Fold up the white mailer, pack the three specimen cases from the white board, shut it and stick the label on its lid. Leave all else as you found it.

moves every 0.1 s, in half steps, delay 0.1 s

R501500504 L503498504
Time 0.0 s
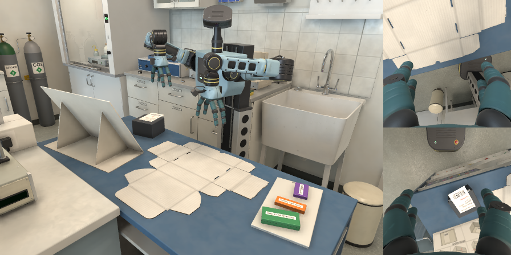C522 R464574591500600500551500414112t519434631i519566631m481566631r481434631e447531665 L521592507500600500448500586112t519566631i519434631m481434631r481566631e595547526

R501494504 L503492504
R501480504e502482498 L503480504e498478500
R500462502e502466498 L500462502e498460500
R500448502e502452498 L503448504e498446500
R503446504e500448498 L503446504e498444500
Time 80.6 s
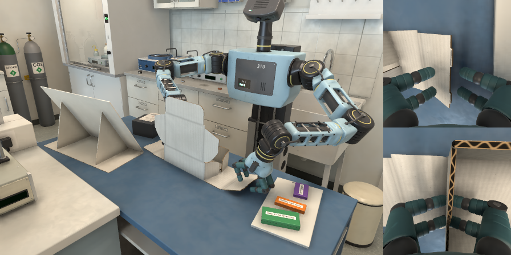C522 R486630499497600497574500433000t519494609i519508609m481506607r481493607e471557573 L548629439475594524567534434034t519525610i519475609m481475609r481524610e634580452

R500498503 L464506541503500503500
R501498501 L451494551505500506500
R501498501497500503500 L447480555508500509500e467508500
L448464553511500512500e472502499
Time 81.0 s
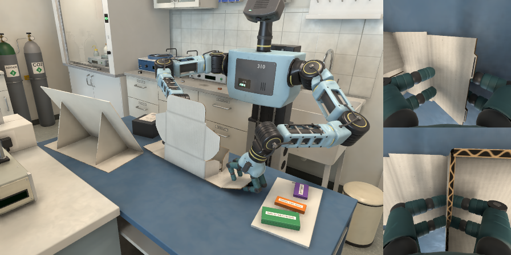C522 R486629499493599492574500433000t519494609i519508609m481506607r481493607e470555575 L543631445474593525566536435034t519525610i519475609m481475609r481524610e631582453

L456434546511500512500
L462406541510500510500
Rt500505497i500491495m500489490 L457394545
L448398556501500501500
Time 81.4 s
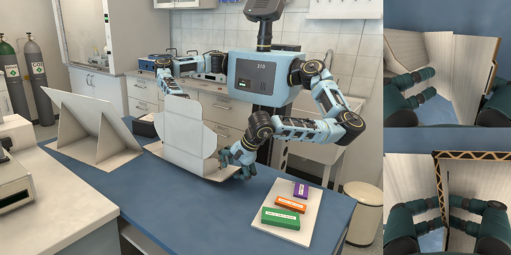C522 R486629499492599492574500433000t519494609i519507609m481506607r481493607e470555575 L535620452469590530564543437034t519526610i519475609m481475609r481525610e628581453

L434420570495500494500
Ri500492495m500489489r500512488 L423442579489500488500
L416470583486500485500r500499499
L424486576488500487500
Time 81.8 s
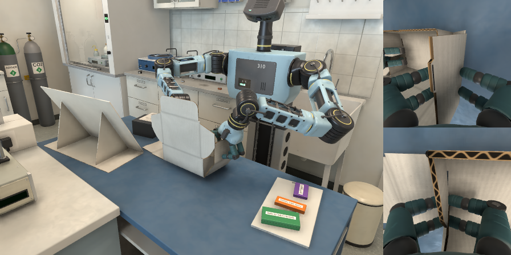C522 R486629499492599492574500433000t519493609i519507609m481506606r481493607e470555575 L525608463472592528566540436034t519525610i519475609m481475609r481526610e617579452

L469492534493500495500r500499499
L520490487501500504500
L561492446509500513500
L581496425515500516500
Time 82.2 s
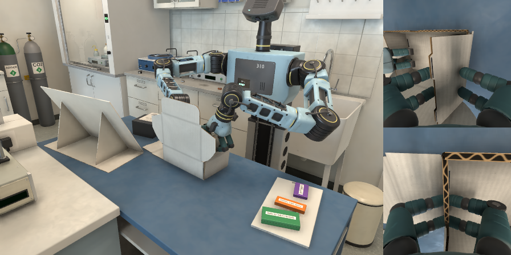C522 R486630499492599492574500433000t519493609i519507609m481506606r481493606e470555575 L520607467474593525567536435034t519525610i519475609m481475609r481525609e607578453

L587500420519500518500
R501500501 L585498421522500521500
L576480429526500525500
L569460436529500531500
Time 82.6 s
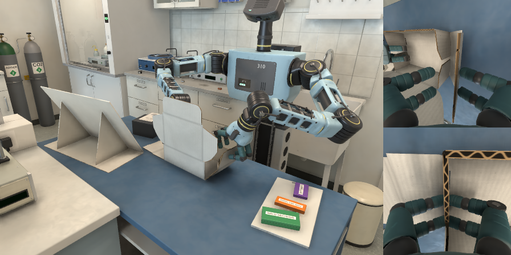C522 R486629499492599492574500433000t519493609i519507609m481506606r481493606e470555575 L533606455465587534562549439034t519525610i519475609m481475609r481525609e623579451

L566462439529500531500
L566484439526500528500e562494508
L563530442518500519500e551500510
L553572448508500509500
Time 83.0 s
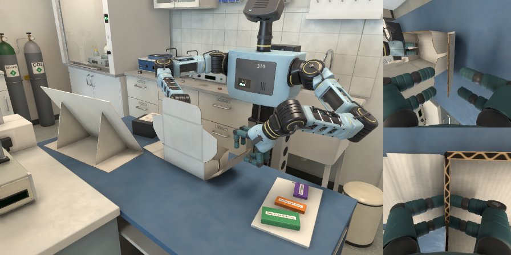C522 R486630499492599492574500433000t519493609i519507609m481506606r481493606e470555575 L543602445452574547553567448034t519525610i519475609m481475609r481525609e636578452

Ri500492495m500490491 L535600467500500500500
L516608488495500494500
L504580502
L500546506
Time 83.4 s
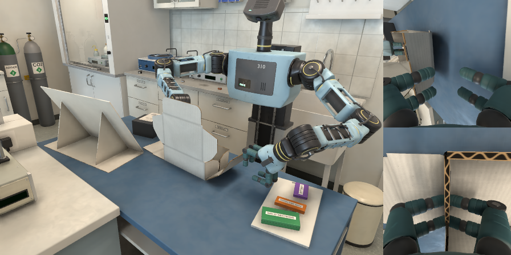C522 R486630499492599492574500433000t519493609i519507609m481506606r481493606e470555575 L549616439451573548552569449034t519525610i519475609m481475609r481525609e641580454

L500518506497500497500
hold
L500500503
hold
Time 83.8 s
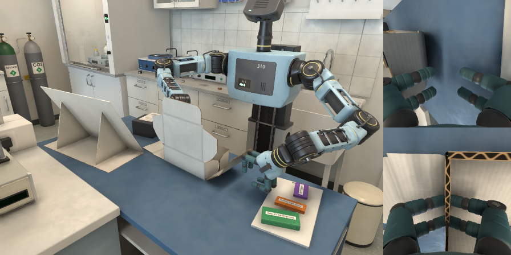C522 R486630499492599492574500433000t519493609i519507609m481506606r481493606e470555575 L549620440452574547553567448034t519525610i519475609m481475609r481525609e640582455

L500500503
L494518514
R500500503500500500500 L486536526500498500500
L469536543
R500502503 L456522552
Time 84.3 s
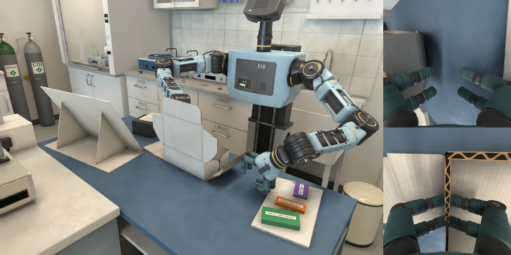C522 R486630499492599492574500433000t519493609i519507609m481506606r481493606e470555575 L548622440452574547553567448034t519525610i519475609m481475609r481525609e640583456

L443502559
R501502501500500500500 L440486561501500504500
R504500499 L435468565509500513500
R507500496 L434456567518500519500
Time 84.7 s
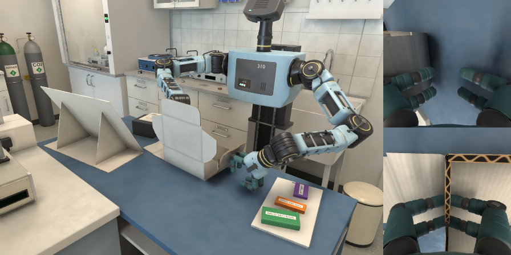C522 R486630499492599492574501433000t519494609i519507609m481506606r481493606e470555575 L540625449451574547553567449034t519525610i519475609m481475609r481525609e636586457

R510500493 L432454568522500523500
R512500492 L432456568522500523500
R513500491 L438466563516500518500r500500501e466518507
R512498492 L447478555507500507500m500499501
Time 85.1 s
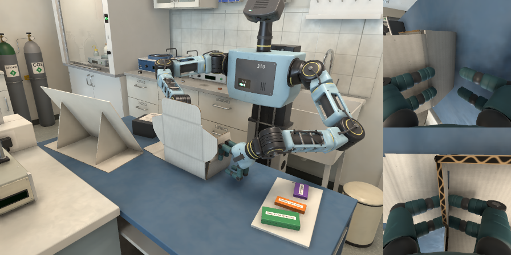C522 R487630498492599492574501433000t519493609i519507609m481506606r481493606e471556573 L529618460444564553546577456034t519525610i519475609m481476609r481525609e631590458

R510498493 L463496540489500488500i500499501
R509498495r500513488 L475508529476500474500i500497503m500496503
L484514521474500472500i500494505m500494505
Rt500508492i500491491m500492495r500512493 Li500492507m500491507
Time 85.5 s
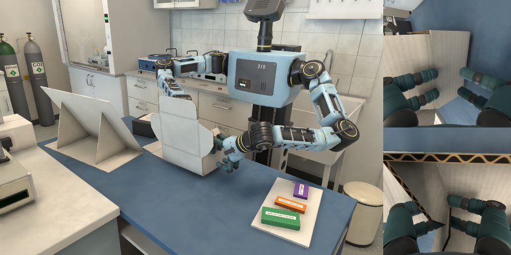C522 R488630497492599492574501433000t519492610i519507609m481506606r481490607e471556573 L523616465445565553547576455028t519525610i519481605m481481605r481525610e627589457

Li500489508m500489508
Li500487509m500487509
Li500486509m500485509
Li500485509m500484509
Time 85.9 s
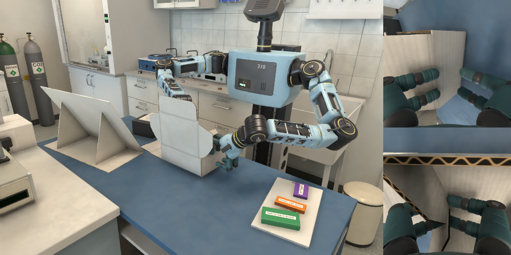C522 R488630497492599492574501433000t519492610i519506608m481505606r481489608e471556573 L523616466449572548552570450027t519525610i519482605m481482605r481525610e624588456

Li500485508m500484508
Li500484508m500483508
Lm500483508
Li500484507m500483507
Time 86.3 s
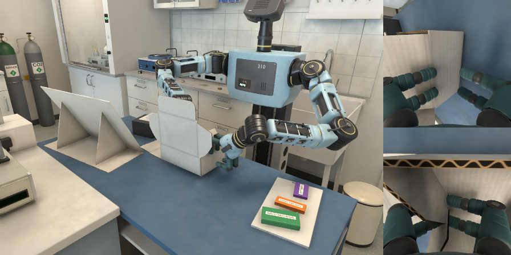C522 R488630497492599492574501433000t519491609i519506608m481505606r481489609e471556573 L523616466449572548552570450031t519525610i519478608m481478608r481525610e624588456

L490506512
R514502492t500504497i500495496m500492493r500516489 L485500514505500506500
R523502487t500504498 L478494518512502513500i500489504
R525502485i500494496 L474500524505502506500
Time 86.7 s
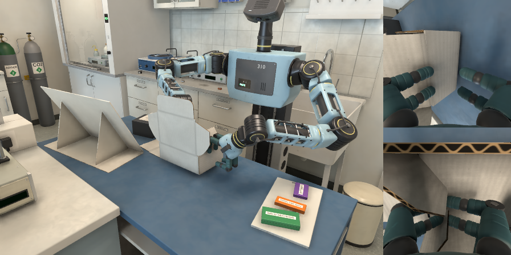C522 R488630496492599492573501432000t519496606i519504605m481506607r481486610e471556572 L522616466449571549551570451036t519525610i519473611m481473611r481525610e624588456

L471508527492500491500i500490503m500489503
Ri500494496m500496498r500510494 L481508518486500485500i500495500m500497499
Rt500504497i500495497m500497499r500508496 Li500497499m500499498
Rt500502499i500497499m500499501r500504498 Li500497498m500499497
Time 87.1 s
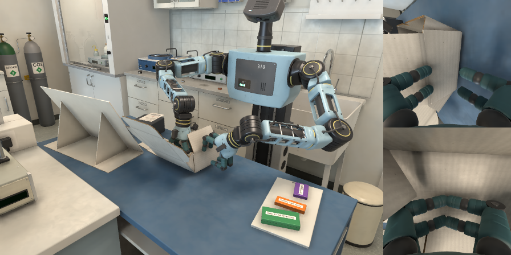C522 R491630494492599492574501433000t519495608i519505607m481503605r481493608e472556570 L518617469449571549550571451039t519525610i519470614m481470614r481525610e621589457

L500502506i500497498m500499497
Rr500505497 L500502503i500497499m500499498
Rt500503498 Li500497499m500499498
Rr500505496 Lm500501499
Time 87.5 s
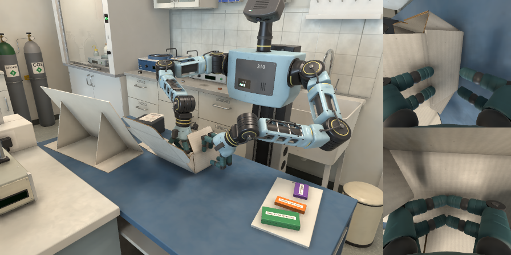C522 R491630494492599492574501433000t519494609i519506608m481504606r481493609e472556570 L518617470451573548552569449036t519525610i519474611m481473611r481525610e620589457

hold
Li500496500
Li500496500
hold
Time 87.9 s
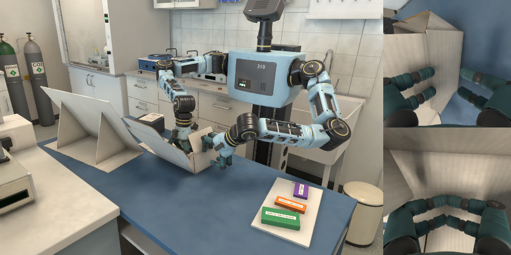C522 R491630494492599492574501433000t519494609i519506608m481505607r481493609e472556570 L518617470451573548552569449034t519525610i519475610m481475610r481525610e620589457

R507500496 L492494512507502507500
R515500489 L482490522515504516500
R516500488 L476494530508504509500
L473504533496504496500
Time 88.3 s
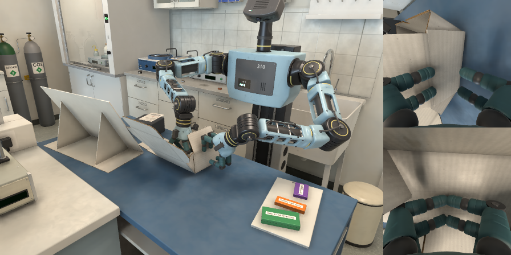C522 R491630494492599492574501433000t519494609i519506608m481505607r481493609e473556569 L517617471449570550550572451034t519525610i519475609m481475609r481525610e620589457

Rt500504497i500495497m500497498r500506495 L478508526488502490500m500499501
Rt500505497i500494496m500495497r500507494 L485506519488500490500
Rt500506496i500493495m500494496r500508493 Li500495502
Ri500492494m500493496r500509492
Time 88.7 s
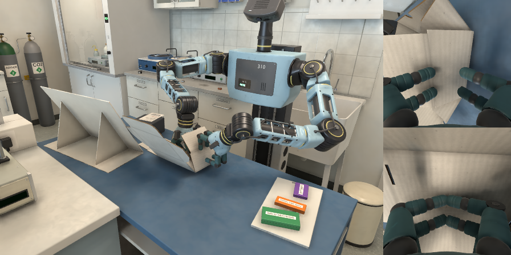C522 R493630492492599492574501433000t519494608i519506608m481504606r481493609e473557567 L514617474451571550550570449033t519525610i519476608m481477608r481525610e616589458

Rt500507495i500491493m500493495r500511491 Lm500497503
R499498501i500490493m500492495 Li500494503
Rt500503497i500495496m500497498r500506495
Rt500500499i500501500m500502502r500501499 Lm500497502
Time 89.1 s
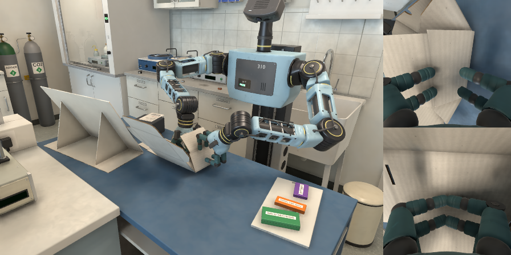C522 R493630492492599492574501433000t519495608i519505607m481504606r481494609e473557567 L514617474452573548551568448034t519525610i519475609m481476609r481525610e615589458

R500500503t500499500m500503502r500500499 L500498503500500500500m500497502
Ri500501500m500502501
Lm500497502
L498500504
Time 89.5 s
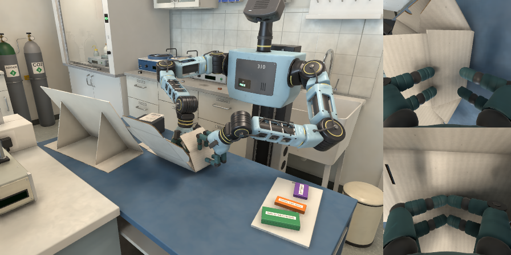C522 R493630492492599492574501433000t519493609i519507608m481507608r481493609e473557567 L514617474452573548551568448035t519525610i519474610m481476610r481525610e615589458

Lm500497501
Rt500502498i500497498m500497498r500503497
Rt500505496i500492495m500493495r500508494 Li500496501
R498500504i500493495r500507495 L497502506m500497501
Rt500501499i500499499m500499499r500502499 L495502507500500497500
Rt500499501i500501501m500501501r500499501
Rt500499500r500499500
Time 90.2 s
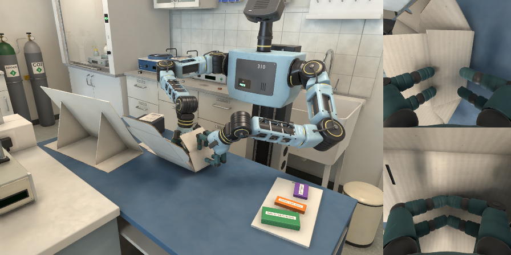C522 R493630492492599492574501433000t519494608i519506607m481506607r481494607e473557567 L514617474452573549551569448035t519525610i519474610m481475610r481525610e615589458

L497502506499502499500i500497501
hold
Rt500504497i500495496m500495496r500505496
Rt500507495i500491493m500491493r500509493
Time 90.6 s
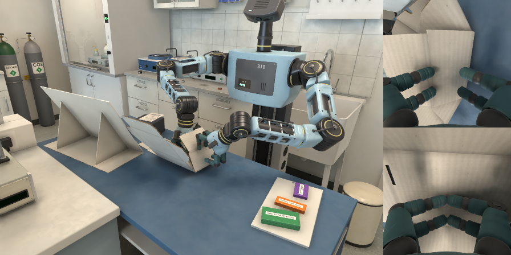C522 R493630492492599492574501433000t519493608i519507608m481507608r481493608e473557567 L513617474452573549551568448035t519525610i519474610m481475609r481525610e615589458

Rr500509493
Rt500502499i500497498m500497498r500504498
Rt500499501i500502501m500502501r500499501 L498502507496498496500
Rt500498501 L502508511485496487500
Rr500499500 L505516517474494475500
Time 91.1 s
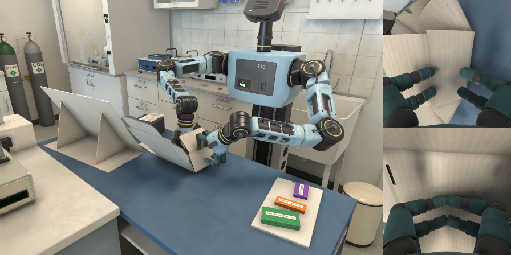C522 R493630492492599492574501433000t519494608i519507607m481506607r481494608e473557567 L513618475453574549552568448035t519525610i519474610m481475609r481525610e614589458

L505524517469496469500i500497501
Rt500503498i500496497m500496497r500504497 L502530514469498469500i500497501
Rt500506495i500491493m500491493r500508493 L498536513473500473500
R496500504t500506495i500491493m500491493r500509493 L497544511477500475500m500496503
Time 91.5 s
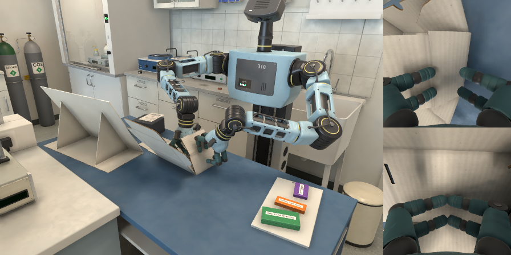C522 R493630492492599492574501433000t519493608i519507607m481507607r481493607e473557567 L515620475462585537561553441033t519525610i519476608m481476608r481525610e611587457

Rt500502499i500497498m500497498r500503498 L498546507482500481500i500496503
Rt500498501i500502501m500502501r500498501 L497548508485500484500t500493499i500502503m500502503r500495499
Rt500498501i500503501 L495542507t500489499i500503503m500503503r500490499
Ri500502501m500502501r500498501 L495534507t500495500r500494500
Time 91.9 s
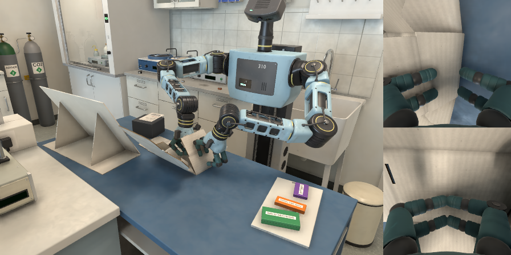C522 R493630492492599492574501433000t519494607i519506607m481506607r481494607e473557567 L515625475470591528565542437028t519523609i519479605m481479606r481524610e607586457

Rt500501499i500499499m500499499r500502499 L497526506t500495500i500501504m500502504r500495500
Rt500505497i500493495m500494495r500507495 L501518504i500501504m500502504r500496500
Rt500507496i500490493m500490493r500510493 L503516503
Rt500506496 L503512503i500501504m500501503
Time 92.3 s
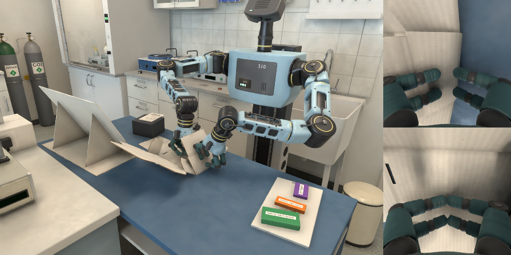C522 R493630493492599492574501433000t519494607i519507606m481507606r481494607e473557567 L515627475471592527566540436015t519515609i519484605m481485606r481516609e607586457

Rt500502499i500497498m500497498r500503498 L501508501i500497503m500498502r500499499
Rt500498502i500502502m500502502r500498502 L503506500t500498499i500500502m500501501r500497498
Rt500498501r500497501 L503502500t500496498i500502500m500503499r500494497
Ri500502501m500502501 L501500501t500497498r500495497
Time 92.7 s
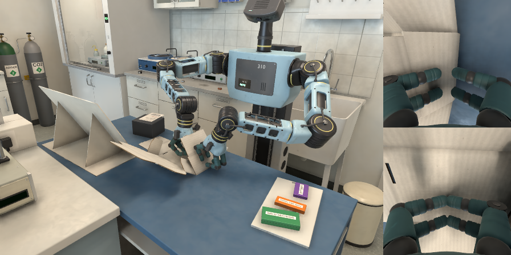C522 R493630493492599492574501433000t519494608i519506607m481506606r481494607e473557567 L516627474472592527566539436013t519514609i519484606m481485607r481514609e607586457

Ri500501500m500501500r500499500 L501496501t500502501i500501503m500499502r500502501
Rt500503498i500496497m500496497r500505497 L501494501i500500504m500498503
Rt500506495i500491493m500491493r500510493 Li500500504
Rt500506495i500491493m500490493r500510493 Lm500498503
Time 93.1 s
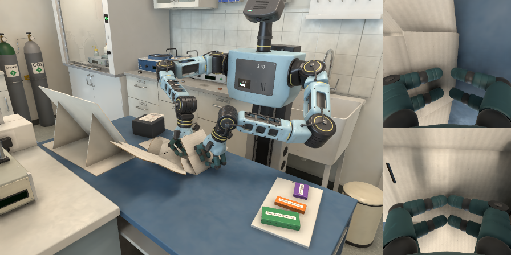C522 R492630493492599492574501433000t519493608i519508607m481507607r481492607e473557568 L516627474473593526566538436011t519513608i519486608m481487608r481512608e607586457

Rt500503498i500495496m500494496r500506496 Lm500499502r500501501
Rt500500501i500500501m500499500r500501500
Rt500498502i500503502m500502502r500498501
Rm500502501r500498501 Lm500499500
L500502503500500500500
Rt500502498i500497498m500498498r500502498 L500510503503500503500
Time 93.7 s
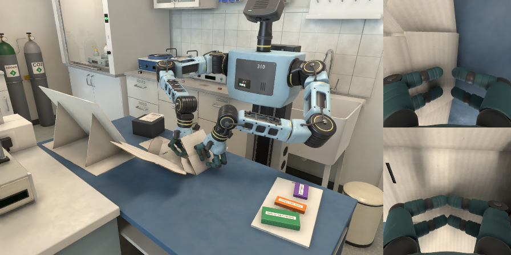C522 R492630493492599492574501433000t519493608i519508607m481507608r481493608e473557567 L516626474473593526567537436012t519514609i519486610m481486610r481514609e607585457

Rt500505496i500492495m500493495r500507495 L500518503507500507500i500499500
Rt500507495i500490493m500491493r500509493 L500524503
Rt500504498i500494496m500494496r500506496 L501528504
Rt500500501i500499500m500499500r500501500 L501532504i500498501m500499501
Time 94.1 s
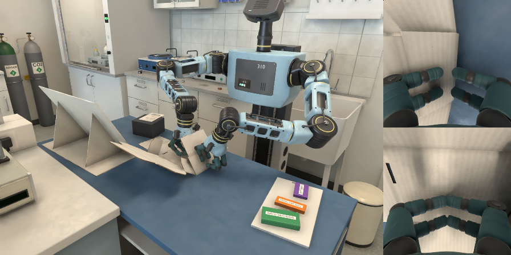C522 R493630493492599492574500433000t519495607i519506606m481505606r481494606e473557567 L516628474470591528565541437011t519514609i519487609m481486609r481514609e609586457

Rt500498501i500502501m500502501r500498501 L500534506
Ri500502501m500502501r500498501 L497534506i500497503m500498503
R499500501 L497532506i500496504m500497504
Rt500502499i500498499m500498499r500502499 Li500495506m500496505
